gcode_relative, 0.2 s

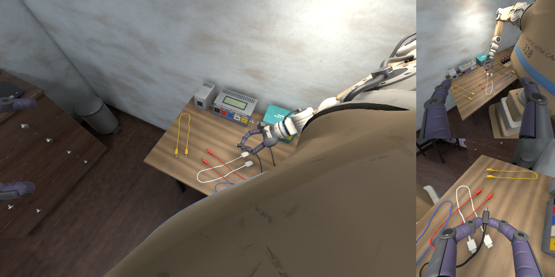R 223 -349 941, 44 53 -72, 77 -64 0, 7, tips 0 -13 144, 0 11 144. L 305 89 1331, -15 -89 -43, -99 17 0, 126, tips 0 75 146, 0 -74 147. Base. Head -38 59. Camera 68 -43 1512, 40 -32 -86, -62 -79 0

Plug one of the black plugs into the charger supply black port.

T1 G91 G1 X0.0 Y0.0 Z0.0 A0.0 B0.0 C0.0 S0.0
T2 G91 G1 X-0.1 Y-0.1 Z0.0
M100 (base) 38.5 18.6 0.0
